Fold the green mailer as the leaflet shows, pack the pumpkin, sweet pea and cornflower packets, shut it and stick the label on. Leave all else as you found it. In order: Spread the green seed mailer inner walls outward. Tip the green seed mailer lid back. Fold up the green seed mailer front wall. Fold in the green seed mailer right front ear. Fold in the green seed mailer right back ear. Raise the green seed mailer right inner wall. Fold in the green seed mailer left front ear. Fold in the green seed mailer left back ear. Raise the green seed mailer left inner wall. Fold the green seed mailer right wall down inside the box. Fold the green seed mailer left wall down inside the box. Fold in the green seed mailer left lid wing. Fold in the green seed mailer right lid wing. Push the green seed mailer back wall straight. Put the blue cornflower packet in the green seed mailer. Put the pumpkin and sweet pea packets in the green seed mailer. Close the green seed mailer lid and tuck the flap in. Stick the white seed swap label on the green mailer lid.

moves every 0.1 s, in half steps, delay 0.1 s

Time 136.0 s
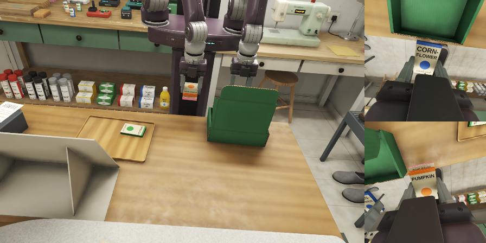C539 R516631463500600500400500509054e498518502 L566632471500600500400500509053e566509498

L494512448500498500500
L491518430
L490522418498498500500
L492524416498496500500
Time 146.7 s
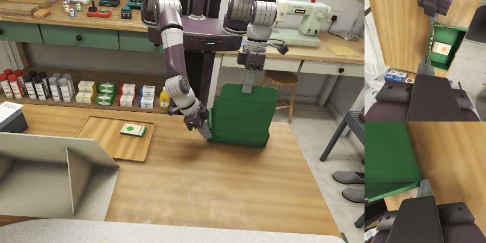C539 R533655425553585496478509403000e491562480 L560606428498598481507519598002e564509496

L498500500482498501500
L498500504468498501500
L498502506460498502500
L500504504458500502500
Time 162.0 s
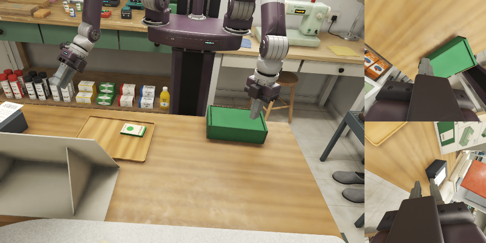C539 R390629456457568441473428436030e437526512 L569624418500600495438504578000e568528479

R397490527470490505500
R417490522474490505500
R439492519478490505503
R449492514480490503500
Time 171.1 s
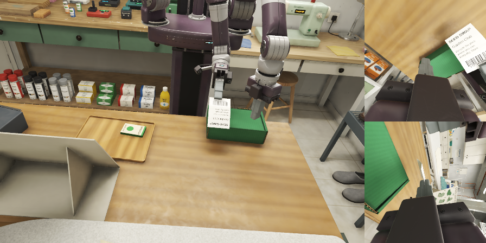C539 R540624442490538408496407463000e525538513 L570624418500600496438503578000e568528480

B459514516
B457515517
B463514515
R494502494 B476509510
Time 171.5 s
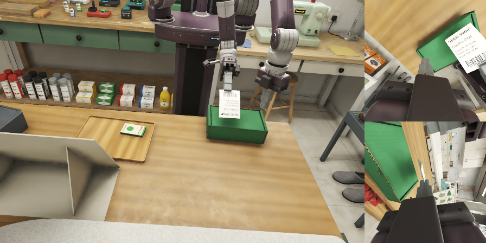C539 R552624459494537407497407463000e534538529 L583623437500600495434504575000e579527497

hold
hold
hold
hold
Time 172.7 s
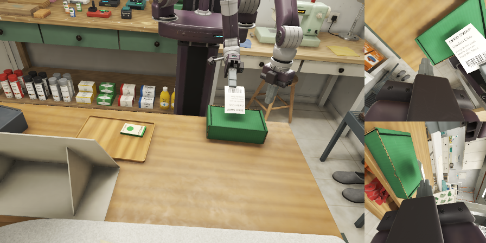C539 R556624464495538407498407462000e537538535 L588624442500600496433503574000e582528503

R489526454500504502500 L434518489
R487534452500504502500 L416526485500502500500
R492534472 L404528484
R498532498 L404532486498502502500
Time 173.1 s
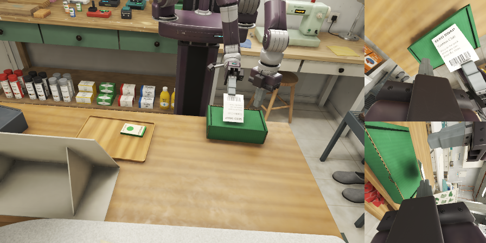C539 R555630455492538408498407462000e537545528 L575628440500600496433504575000e576532501

R498530512 L422544491
R500528516 L444558493
R500528516 L470556496
R500528512 L490546500
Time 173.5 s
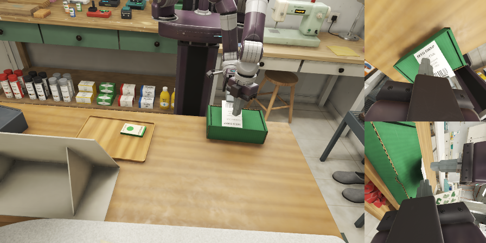C539 R554637456491537408498407463000e539551528 L558638437500600495434504575000e566542497

R500524510 L498528502
R500520510 L500514502
R498512508 L500506502
R498502504 L498506502
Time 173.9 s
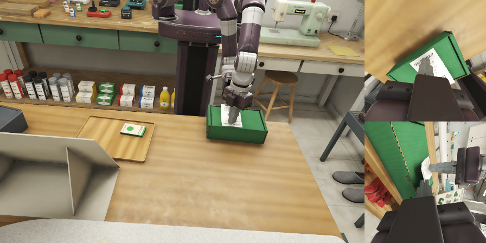C539 R555642458492537408498407463000e540556528 L557645436500600495434503575000e566547496

L498504502
L498504502
hold
hold
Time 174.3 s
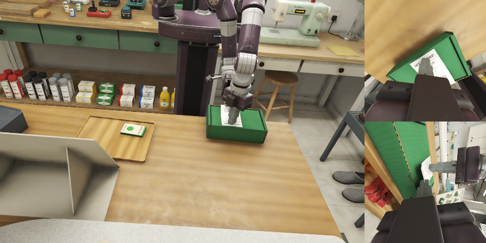C539 R555643458492537408498407463000e540557528 L557646437500600495434504575000e566548496

hold
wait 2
R498496502500502498510
R498492502500502498512 L498506502
R498492502500500500500
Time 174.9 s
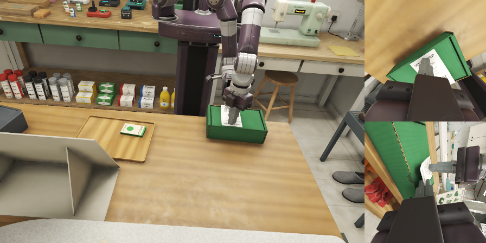C539 R555643458491537408497407463012e540556528 L557646437500600495434504575000e566548496

R500492504
R500490516
R495484532500500500517
R471478546
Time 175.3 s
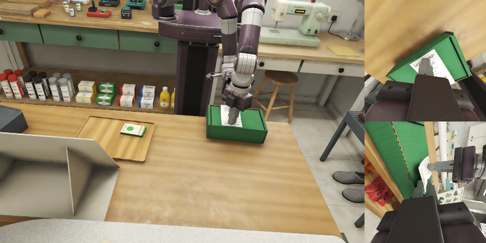C539 R554641460491538408498407462026e540555529 L557646436500600495434504575000e566548496

R441476549500500500521
R421476543
R413478537498502500510
R426484527 L498498502
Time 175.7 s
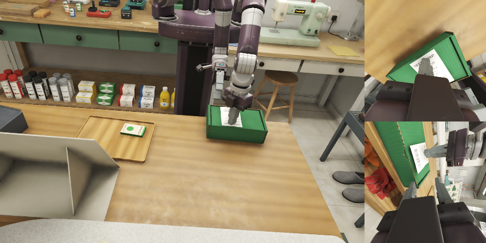C539 R542636470492538408498407462060e537547532 L557646436500600495434504575000e566548496

R448490519 L498490506
R472494510 L500484522
R490496506 L501482538
L503492546
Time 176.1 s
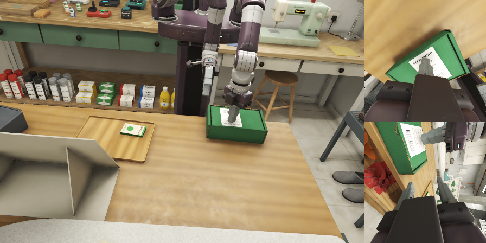C539 R533634473492537408498407463060e533543532 L557644439499600495434504575000e566545497

L501506540
L500514524
L500514508
L500510502
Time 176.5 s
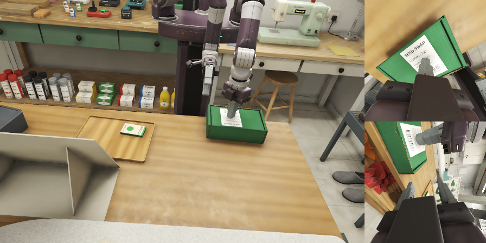C539 R533634473491537408498407463060e533543532 L558646446499600495434504575000e566540499

hold
hold
hold
L500496502
L500490506
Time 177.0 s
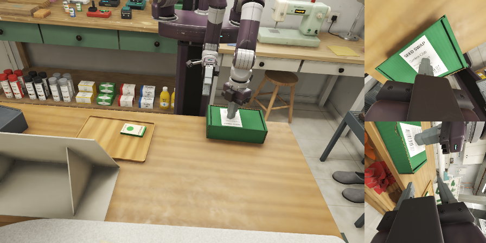C539 R533634473491537408498407463060e533543532 L558646446499600495434504575000e566541499

L500482522
L501480540
L501492546
L501508542
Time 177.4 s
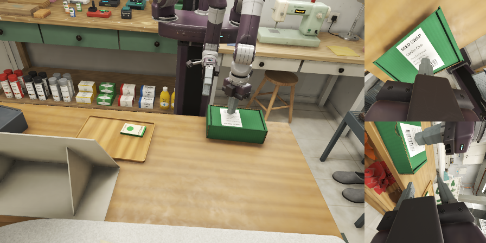C539 R533634473491537408498407463060e533543532 L558644451499600494434504575000e566536502

L502514524
L500514508
L498510502
hold
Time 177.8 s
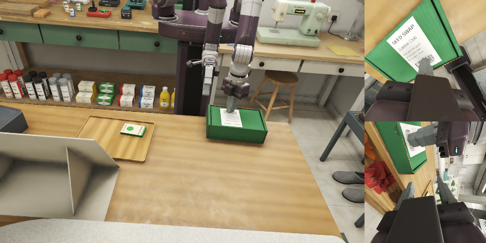C539 R533634473491537408498407463060e533543532 L558647455499600495434504575000e566535503

hold
L500498502
L500486502
L502466500500500500510
L512444498
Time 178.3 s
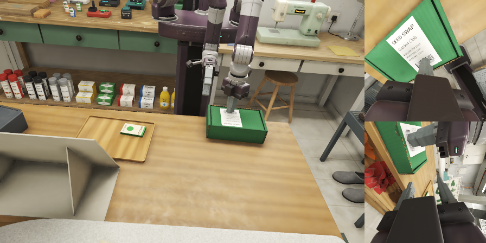C539 R533634473491537408498407463060e533543532 L558646455499600495434504575000e566535503

L528432494500500500526
L550432487
L566438483500500500519
L570444481
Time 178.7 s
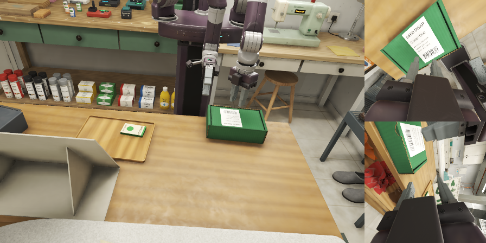C539 R533634474491537408497407463060e533543532 L565633453499600494434504575032e570527506

L566450483502500500509
L550460487
L534474493
L516486496
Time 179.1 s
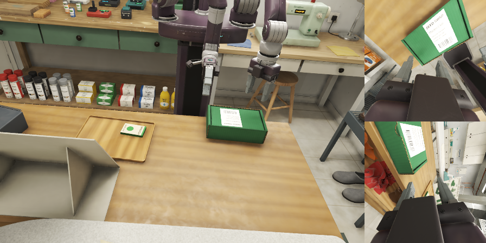C539 R533634473491537408498407463060e533543532 L578623450498600495434503575060e578522508

hold
hold
hold
hold
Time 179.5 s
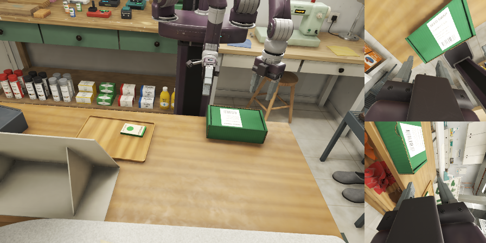C539 R533634473491537408498407463060e533543532 L581621449499600495434503575060e579522508

hold
L496498504
hold
hold
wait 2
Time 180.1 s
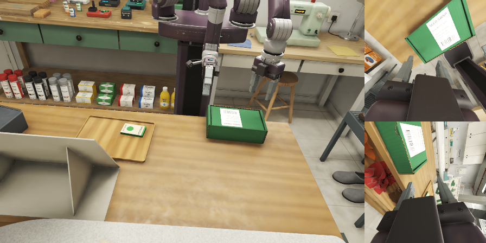C539 R533634473491537408498407463060e533543532 L580621449499600495434503575060e579522508

hold
hold
hold
hold
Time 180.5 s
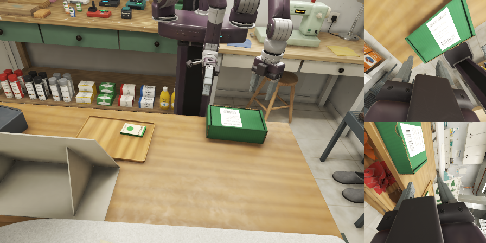C539 R533634473491537408498407463060e533543532 L580621449499600495434503575060e579522508

hold
hold
hold
hold
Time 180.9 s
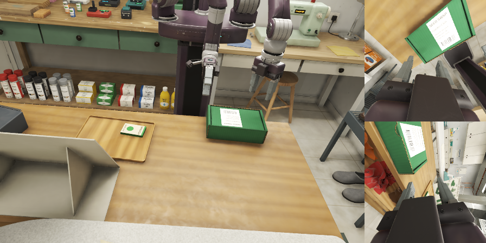C539 R533634473491537408498407463060e533543532 L580621449499600495434503575060e579522508

done
